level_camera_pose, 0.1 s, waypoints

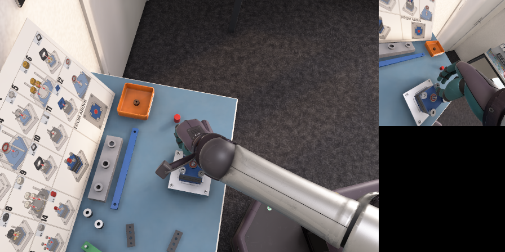R 38 803 309, 1 100 -2, -36 2 93, 16, tips 15 32 124, 23 62 126, 6 62 126, -10 41 64, -22 40 59. Base. Camera 925, 5 91 42, 100 -6 0
R510701327501600498464502593016t500500500i500500500m500500500r500500500l500500500 B500500500

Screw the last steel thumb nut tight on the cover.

R509701327500600499433501574016
